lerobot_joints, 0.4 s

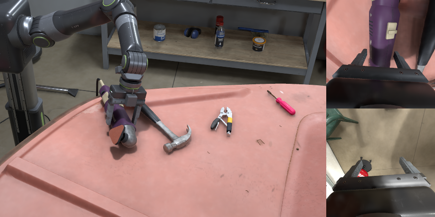R joints 49 11 68 14 -116 8, 641 -233 1126, 0 0 -100, 0 100 0, 110. L joints -22 120 73 140 -70 6, 441 624 1343, 22 -17 -96, -48 84 -26, 79. Torso joints 935. Camera 1607 913 2316, -79 -10 -61, -16 99 3
{"right_j1.pos": 48.7, "right_j2.pos": 11.4, "right_j3.pos": 68.4, "right_j4.pos": 13.8, "right_j5.pos": -115.8, "right_j6.pos": 8.3, "right_grip.pos": 100, "left_j1.pos": -22.4, "left_j2.pos": 120.0, "left_j3.pos": 73.2, "left_j4.pos": 140.1, "left_j5.pos": -69.5, "left_j6.pos": 5.9, "left_grip.pos": 72, "t1.pos": 934.8}

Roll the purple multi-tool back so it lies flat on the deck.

{"right_j1.pos": 48.7, "right_j2.pos": 11.4, "right_j3.pos": 68.3, "right_j4.pos": 13.8, "right_j5.pos": -115.7, "right_j6.pos": 8.3, "right_grip.pos": 100, "left_j1.pos": -21.1, "left_j2.pos": 115.9, "left_j3.pos": 70.0, "left_j4.pos": 145.6, "left_j5.pos": -71.5, "left_j6.pos": 1.8, "left_grip.pos": 72, "t1.pos": 934.8}
